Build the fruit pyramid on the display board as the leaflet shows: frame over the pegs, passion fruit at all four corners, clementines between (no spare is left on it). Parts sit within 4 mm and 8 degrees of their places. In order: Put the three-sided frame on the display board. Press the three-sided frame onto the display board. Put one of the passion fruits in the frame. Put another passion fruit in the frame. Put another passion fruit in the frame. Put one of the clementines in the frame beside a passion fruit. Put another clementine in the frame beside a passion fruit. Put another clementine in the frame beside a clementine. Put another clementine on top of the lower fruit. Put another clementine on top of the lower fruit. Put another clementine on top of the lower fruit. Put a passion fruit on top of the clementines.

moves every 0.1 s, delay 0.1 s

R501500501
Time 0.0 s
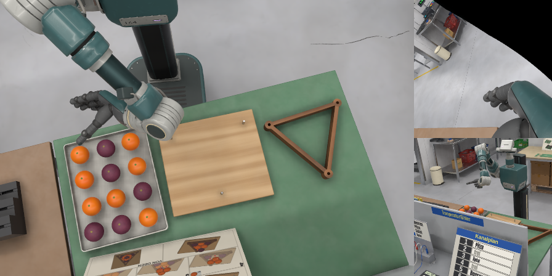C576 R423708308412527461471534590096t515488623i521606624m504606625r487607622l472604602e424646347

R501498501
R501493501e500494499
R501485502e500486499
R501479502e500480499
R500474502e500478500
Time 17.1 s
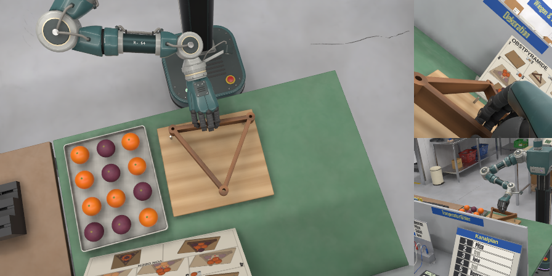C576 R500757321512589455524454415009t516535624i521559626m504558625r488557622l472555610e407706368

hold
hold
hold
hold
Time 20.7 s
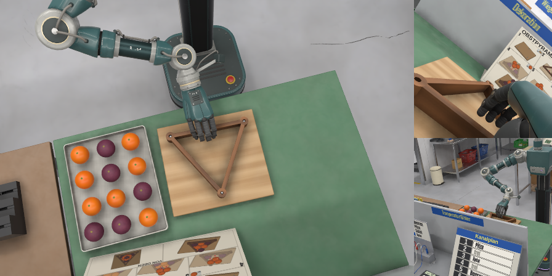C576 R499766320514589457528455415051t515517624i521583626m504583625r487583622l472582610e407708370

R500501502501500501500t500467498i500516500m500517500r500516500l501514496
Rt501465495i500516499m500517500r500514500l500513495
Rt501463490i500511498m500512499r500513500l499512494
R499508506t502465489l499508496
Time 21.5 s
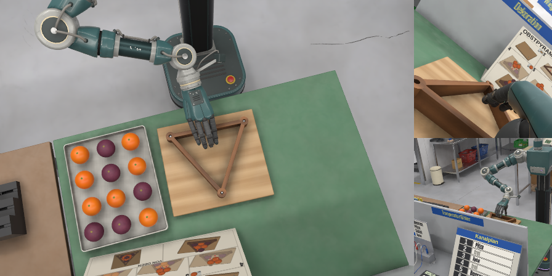C576 R498767321513590459529457415096t517473615i521602626m504606625r487607622l472604602e407708370

Rt500511506
Rt500516508
R501498501t498512506
R501492501e498494498
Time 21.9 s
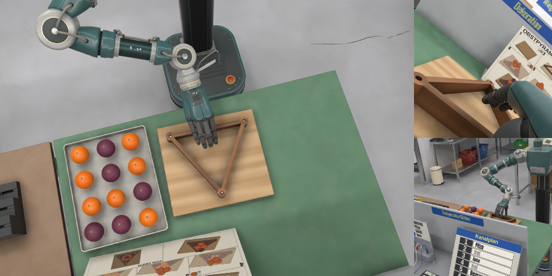C576 R498767321513590458529456415096t517485622i521602626m504606625r487607622l472604602e407708370

R500482501e496489497
R500470501e495485497
R501462502e492482498
R501465502
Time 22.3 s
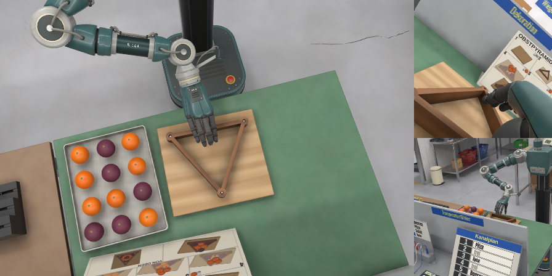C576 R498756321514590458528456415096t515487623i521602626m504606625r487607622l472604602e405703369

R501474502
R501486501
hold
hold
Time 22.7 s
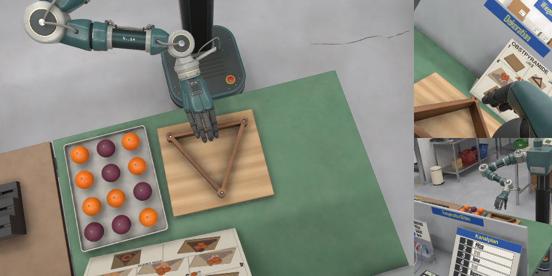C576 R498749321514590458528456415096t515487623i521602626m504606625r487607622l472604602e404700368

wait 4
R502500502
hold
hold
hold
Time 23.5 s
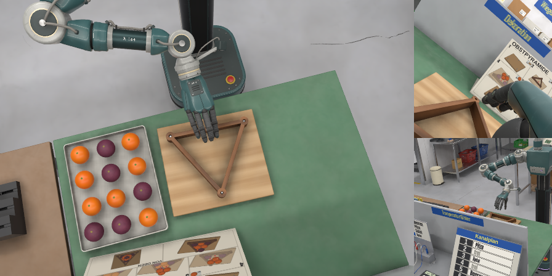C576 R499750321514590458528456415096t515487623i521602626m504606625r487607622l472604602e404700368

Rm500499500
Ri498504498m500485500r500491501l500498501
Ri496504498m500453485r501464497l502480507
Ri495504498m501446465r502439471l505449498
Ri496504498m502461454r502449451l507439471
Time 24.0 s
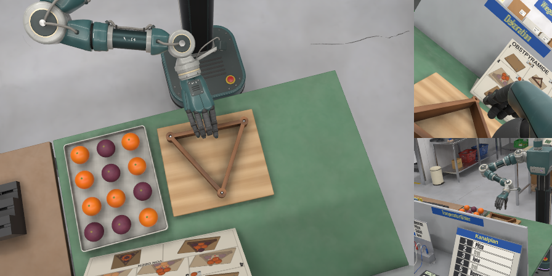C576 R499750321514590458528456415078t515487623i517601625m504559609r488565615l474577609e404700368

Rm502484466r502475453l505461452
Rr501496474l502488465
Rl500501484
Rr500500498
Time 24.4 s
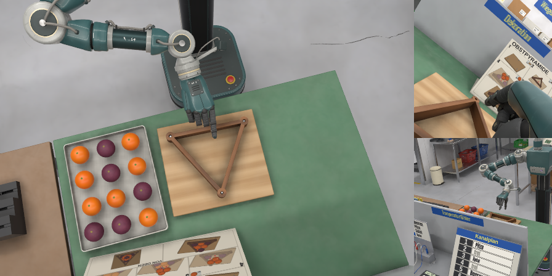C576 R499750321514590458528456415070t515487623i515601625m506543575r490540567l479539562e404700368

Rr500500499l500501497
Rr500500499
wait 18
R499499500t500503501i500501500
R494499495500501500500t500511501i500495500
R488499488500503501500t500516501i500489500
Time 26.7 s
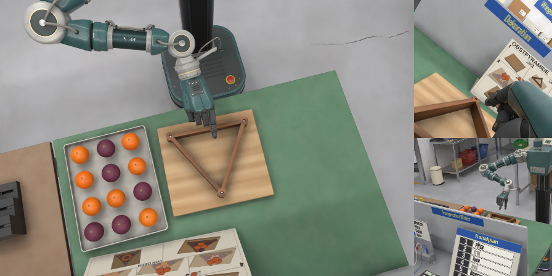C576 R498749321514590458528456415068t515489623i515601625m506543575r490540566l478539560e404700369

R478500478500507502500t500513500i500488500
R471500470500511503500t500511500i500490500e493490502
R466499465501514503500t500506500i500495500m500500499r500500499
R466498464501515504500i500499500r500499500
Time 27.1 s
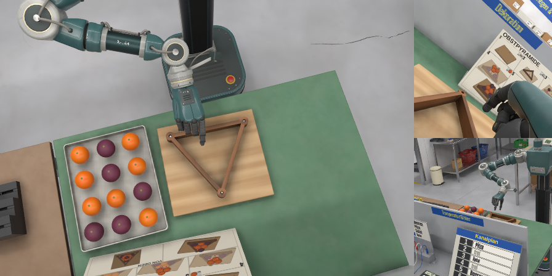C576 R488750311506590457520457412043t515507624i515586626m506543575r490540566l478539560e401697369

R466499464501516505500t500502500i500498500r500499500
R467499465501517505500t500507500i500494500m500500499r500500499l501500499
R468499467500518505500t500502500i500498500m500500501r500501500l501500500
R471500470500518505500t500499500i500501500e511499490
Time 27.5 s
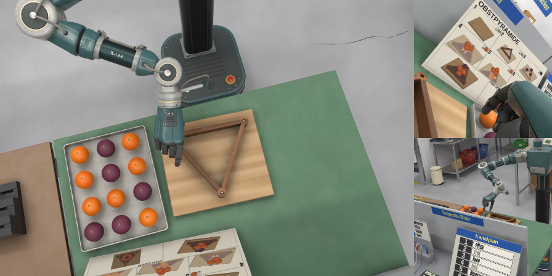C576 R473750295491591459501459409036t516512624i515582626m506543573r490540565l479539559e403696368

R474502472501518505500e514499488
R474503472501517505500e514501489
R472509471500511503500e508501494
R471513471500505502500e503502498
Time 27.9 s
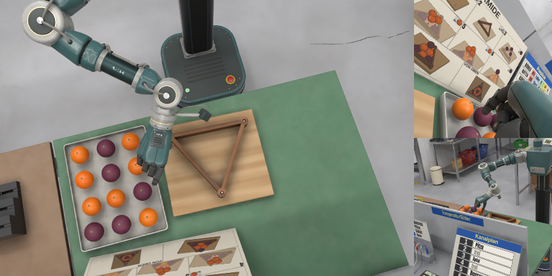C576 R461751283476590465482460410039t515510624i515584626m506543575r490540566l479539560e408696364

R478516479500502501500
R488516489
R497510497
R500503500
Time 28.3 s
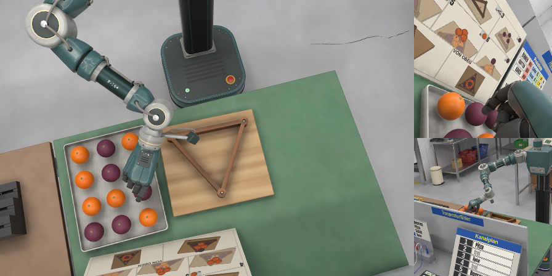C576 R452758275474590466480460411039t515510624i515584626m506543575r490540566l479539560e408698364

hold
hold
R500510501
R499520501
